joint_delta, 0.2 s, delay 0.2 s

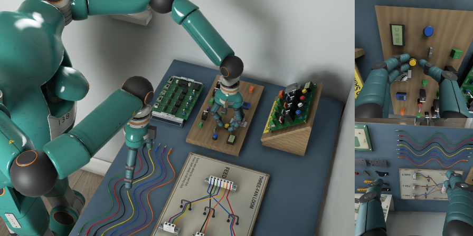R joints 93 66 -66 113 103 -95 -22, 401 -179 261, 0 0 -100, 0 100 0, 126, tips 0 -75 146, 12 74 147, -12 74 147. L joints 90 49 -104 65 106 -61 25, 572 268 36, 4 0 -100, -100 9 -4, 18, tips 0 18 145, 12 -17 147, -12 -17 147. Torso joints 487. Base. Camera 691 -1154 1357, -14 72 -68, 97 24 5

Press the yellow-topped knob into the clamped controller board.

L499499501498500500499485t500492500i500509500m500508500 B500500500
